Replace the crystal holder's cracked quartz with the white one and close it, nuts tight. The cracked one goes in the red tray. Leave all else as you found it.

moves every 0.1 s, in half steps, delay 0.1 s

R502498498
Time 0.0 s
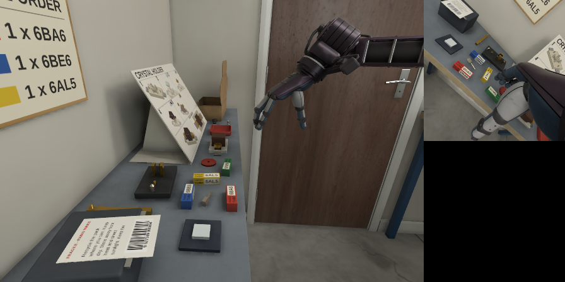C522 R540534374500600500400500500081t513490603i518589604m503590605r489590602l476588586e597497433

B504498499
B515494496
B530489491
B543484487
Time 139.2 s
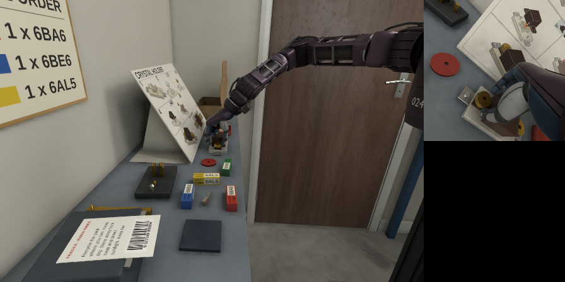C522 R503566425500600500400500508023t511513605i512560605m506536562r492533555l482533550e576496461

R486498464t502507499
R479498461t506508499i500501500
R501498465t509512499
R533498471t510518499
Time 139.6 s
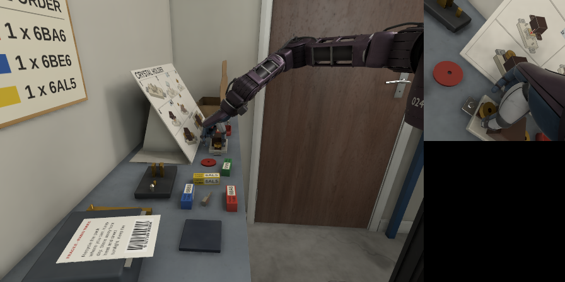C522 R501566420500600500400500508031t509506604i513561605m506536562r492533555l482533550e573497458

R559500489t505515499e530496526
R560498505t500501500
R532496518t497496501
R503498524
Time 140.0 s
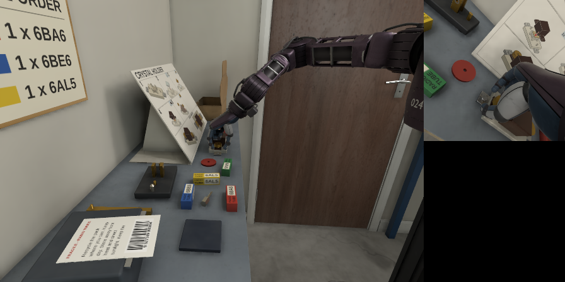C522 R510566418500600500400500508015t515522604i513562605m506536562r492533555l482533550e578497462

R495500532i500498500
R500500539i499498500
R495500532
R477500517i499493500
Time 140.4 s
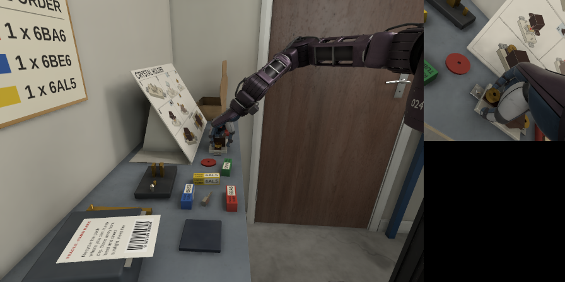C522 R509566424500600500400500508021t513518604i513566606m506536562r492533555l482533550e581497464

R462498502
R456498495i500499500
R472498483
R488498472i500501500
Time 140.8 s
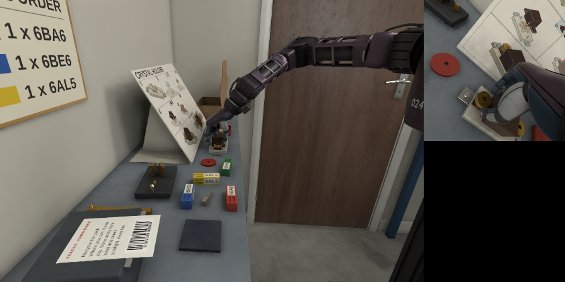C522 R503566425500600500400500508023t511513605i513560606m506536562r492533555l482533550e576497461

R486498464i500501500
R479500461t506508500e473494477
R503498465t509512500
R535498470t511518500
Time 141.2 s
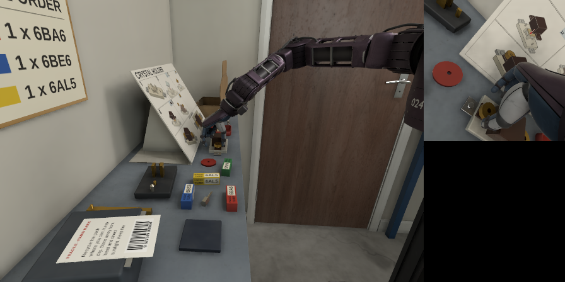C522 R501565420500600500400500508031t509505605i513561605m506536562r492533555l482533550e572496458

R559500489t506516498
R560500505t500502500
R532500518t497497500
R503500524t497495501
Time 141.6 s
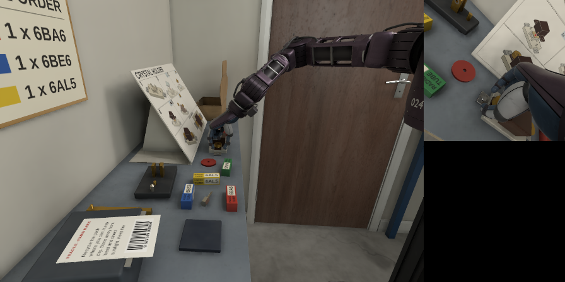C522 R510565418500600500400500508015t515522604i513562606m506536562r492533555l482533550e578497462

R495500532
R500500539t499498500
R495500532
R481500518i499494499
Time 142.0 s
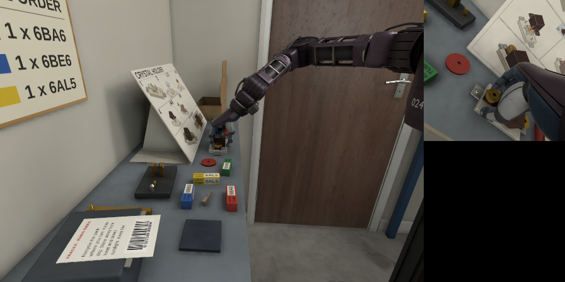C522 R509566424500600500400500508021t513518605i513566606m506536562r492533555l482533550e581497464

R480498502
hold
R498498498
Ri500501500
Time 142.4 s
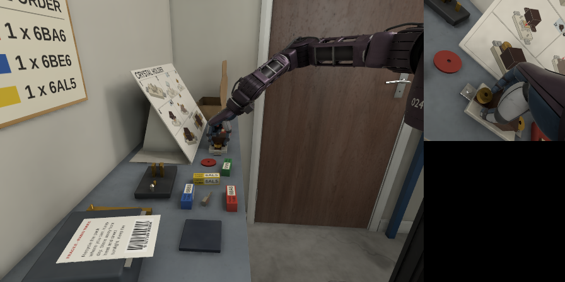C522 R506566425500600500400500508019t513517604i512560605m506536562r492533555l482533550e579497463

hold
R491500498
R475500497
R471500490e476494483
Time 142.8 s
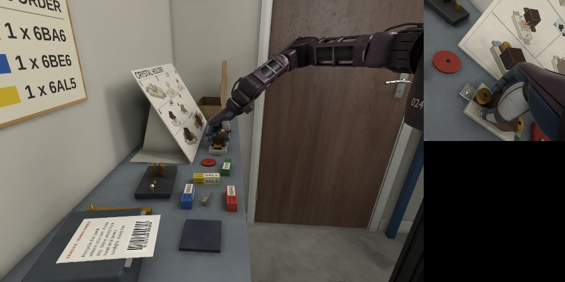C522 R505566425500600500400500508020t513517604i512561605m506536562r492533555l482533550e578497462

R483498477
R489498468
R480498463t503507500
R488498464t507510500
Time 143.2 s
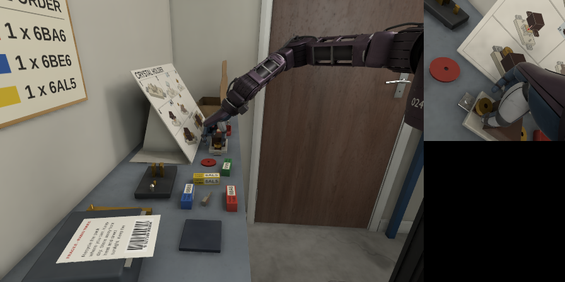C522 R502566423500600500400500508028t506509604i512561605m506536562r492533555l482533550e574496459

R517498466t510515500
R546498478t509519499
R563500497t503508499
R550498512t499499500
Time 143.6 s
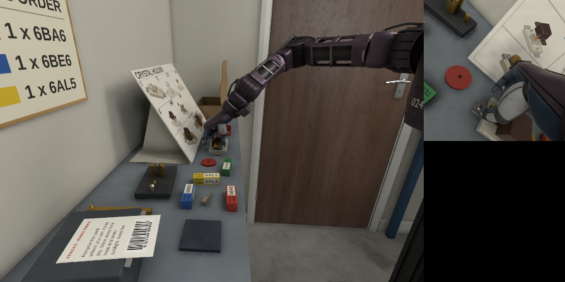C522 R506566417500600500400500508015t515521604i512561605m506536562r492533555l482533550e576497461

R517498521t497496500
R496500528
R498500537e515492511
R498500537t500499501i499498500
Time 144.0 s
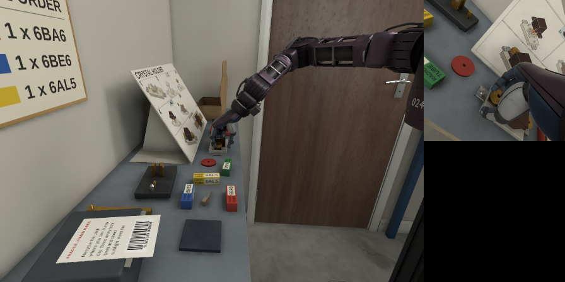C522 R509565421500600500400500507020t513518604i513564605m506536562r492533555l482533550e580497463

R487500525i499495500
R470498511i500493500
R457498499i500498500
R463498489
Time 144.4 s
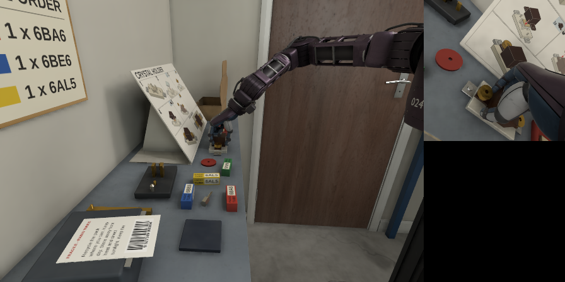C522 R506566426500600500400500508019t514517605i513560605m506536562r492533555l482533550e578496462

R483498477t499500499i500501500
R489498468t500504499i500501500
R479498461t503507499
R488498462t507509500
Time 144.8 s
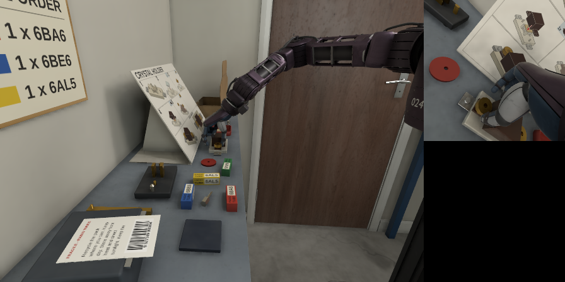C522 R502566423500600500400500508027t506509604i513561605m506536562r492533555l482533550e574497459

R519498465t510515500
R547498480t508519499e520494518
R563500499t503508499
R550498512t499499500
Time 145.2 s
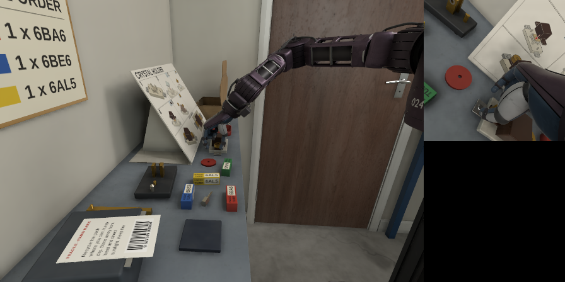C522 R506566417500600500400500508015t515521604i513561605m506536562r492533555l482533550e576496461

R517498521t498496501
R495500526t498496501
R497500535
R498500537t499499500
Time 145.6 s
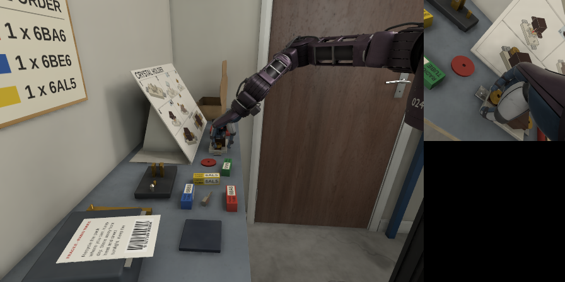C522 R509566421500600500400500508020t513518605i514564606m506536562r492533555l482533550e579496463

R487498527i498495499
R470498511i499493499
R457498499i500498500
R463500489
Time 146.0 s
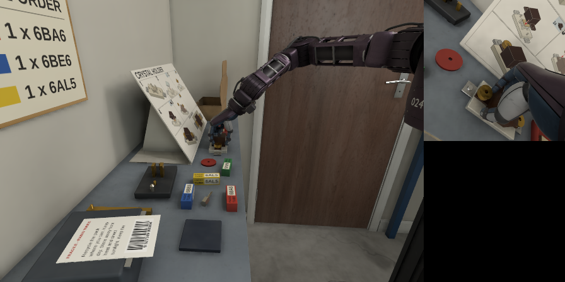C522 R506565426500600500400500508019t513517605i512560605m506536562r492533555l482533550e578496462

R481498477i500501500
R489498468i500501500
R479498461t504507500
R490498461t508509500e480496484
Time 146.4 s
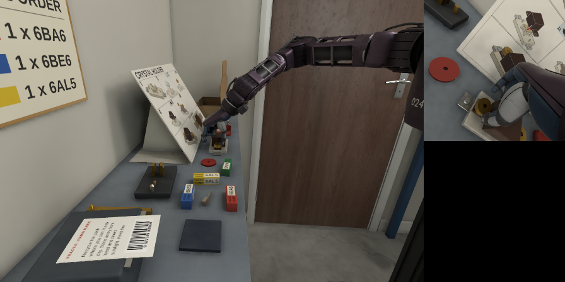C522 R502566423500600500400500508027t505509604i512561605m506536562r492533555l482533550e574497459

R519498463t511515500e498494498
R547500480t510520499
R563500497t503508499
R550498512t499499500
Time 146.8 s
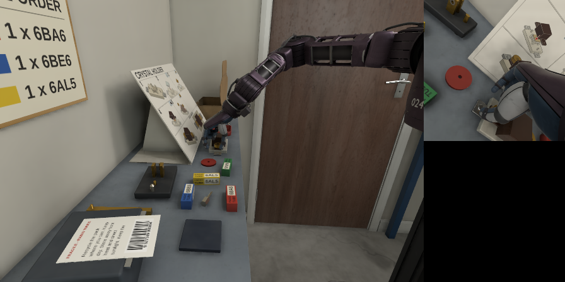C522 R506566417500600500400500508015t515521604i512561605m506536562r492533555l482533550e576496461

R517498521t497495501
R496500528
R498500537
R498500537t499499500i499497500
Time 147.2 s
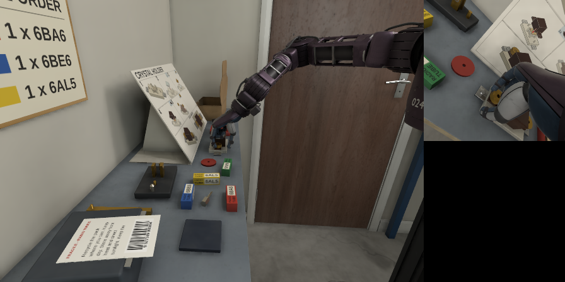C522 R509565421500600500400500508020t513518605i513565606m506536562r492533555l482533550e579496463

R487500525
R469498509i500493499
R457498499i500498500
R463498489i500501500
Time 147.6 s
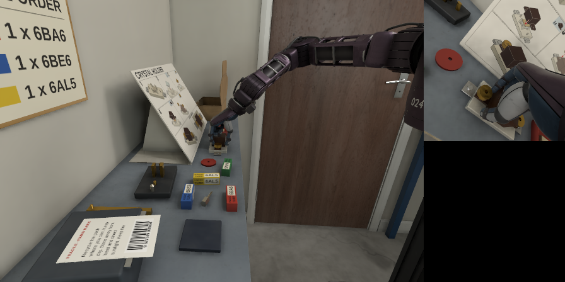C522 R506566426500600500400500508019t513516605i513560605m506536562r492533555l482533550e578496462

R483500477e478496484
R489498468t501505500
R479498461t504507500
R488498462t508509500
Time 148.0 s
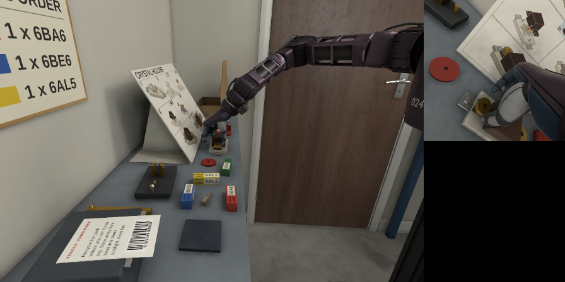C522 R502566423500600500400500508027t505509604i513561605m506536562r492533555l482533550e574496459

R519498465t511515499
R547500480t509520499
R563500499t503508499
R550498512t499499500
